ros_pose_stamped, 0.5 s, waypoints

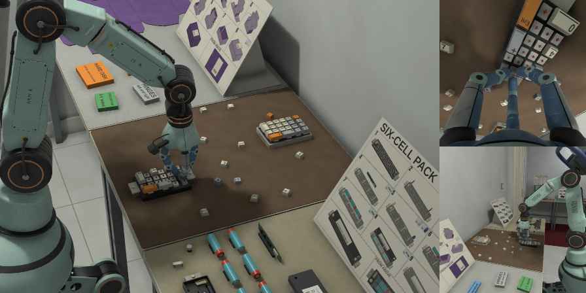R 332 -68 40, 0 0 -100, 10 99 0, 12, tips 0 -13 146, 14 8 147, -11 6 147. Base. Camera -119 -1418 1199, 30 74 -61, 93 -37 1
pose: {position: {x: 0.3322, y: -0.0679, z: 0.0403}, orientation: {x: 0.051, y: 0.999, z: -0.002, w: 0.001}}
gripper: {position: 0.0119}
thumb: {thumb_x: 0.0000, thumb_y: -0.0131, thumb_z: 0.1463}
index: {index_x: 0.0141, index_y: 0.0084, index_z: 0.1473}
middle: {middle_x: -0.0107, middle_y: 0.0063, middle_z: 0.1468}
base: {forward: 0.0000, left: 0.0000, turn_left: 0.000}

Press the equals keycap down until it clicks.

pose: {position: {x: 0.3324, y: -0.0678, z: 0.0392}, orientation: {x: 0.019, y: 1.000, z: -0.006, w: 0.001}}
gripper: {position: 0.0145}
thumb: {thumb_x: 0.0000, thumb_y: -0.0155, thumb_z: 0.1462}
index: {index_x: 0.0159, index_y: 0.0099, index_z: 0.1471}
middle: {middle_x: -0.0131, middle_y: 0.0077, middle_z: 0.1468}
base: {forward: -0.0001, left: 0.0000, turn_left: 0.000}
